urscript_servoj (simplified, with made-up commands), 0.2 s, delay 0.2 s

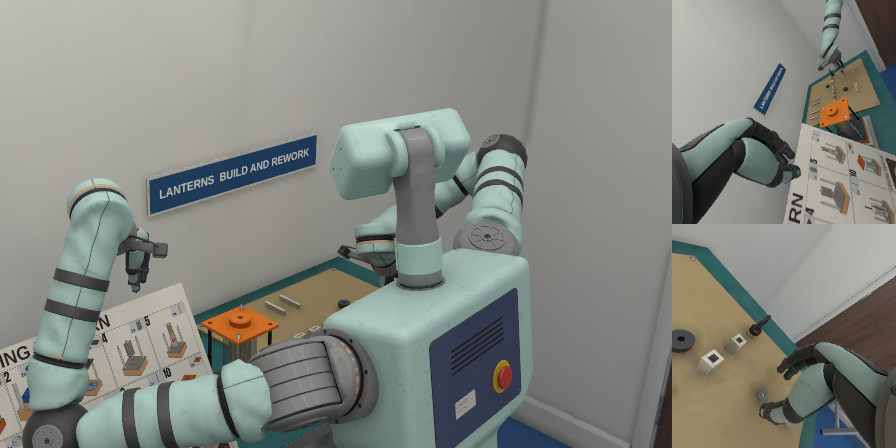R joints 109 90 -128 120 -142 97 -61, 401 -456 49, 0 1 -100, -6 -100 -1, 43, tips 13 11 105, 20 67 106, 5 67 106. L joints 60 52 8 122 139 -132 59, 426 198 324, 10 -14 -99, -58 80 -17, 9, tips 13 -29 105, 18 -50 105, 4 -50 106. Torso joints 202. Base. Camera -573 1013 957, 57 -73 -39, -78 -63 5
right: servoj([1.9041, 1.5704, -2.2253, 2.0878, -2.4849, 1.6966, -1.0726])
right: rq_move(118)
right: set_thumb([0.013, 0.011, 0.105])
right: set_index([0.020, 0.067, 0.106])
right: set_middle([0.005, 0.067, 0.106])
left: servoj([1.0526, 0.9029, 0.1454, 2.1376, 2.4208, -2.3054, 1.0329])
left: rq_move(228)
left: set_thumb([0.013, -0.029, 0.105])
left: set_index([0.018, -0.050, 0.105])
left: set_middle([0.004, -0.050, 0.106])
set_torso([0.202])
set_base([0.000, 0.000, 0.0000])

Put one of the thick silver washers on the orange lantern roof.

right: servoj([1.8664, 1.5457, -2.2243, 2.0761, -2.4978, 1.6732, -1.0318])
right: rq_move(116)
left: rq_move(229)
